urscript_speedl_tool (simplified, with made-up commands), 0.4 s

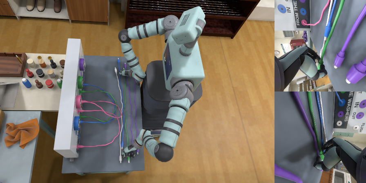R 74 1381 823, -1 76 66, -100 0 -2, 8, tips 13 25 91, 14 56 91, 5 37 63. L 112 1353 164, 6 75 -65, 100 0 9, 6, tips 15 -26 90, 15 -50 91, 6 -38 53. Base. Camera 1382, 11 90 43, 99 -12 0

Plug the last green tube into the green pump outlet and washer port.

right: speedl(in_tool([-0.019, 0.000, -0.025, 0.00, 0.00, 0.00]), a=5)
right: rq_move(236)
right: set_thumb([0.001, 0.000, -0.001])
right: set_index([0.000, 0.000, 0.000])
right: set_middle([0.000, 0.000, 0.000])
left: speedl(in_tool([0.000, -0.001, 0.000, 0.00, 0.00, 0.00]), a=5)
left: rq_move(255)
left: set_thumb([0.000, 0.000, 0.000])
left: set_index([0.000, 0.000, 0.000])
left: set_middle([0.000, 0.000, 0.000])
set_base([0.000, 0.000, 0.000])
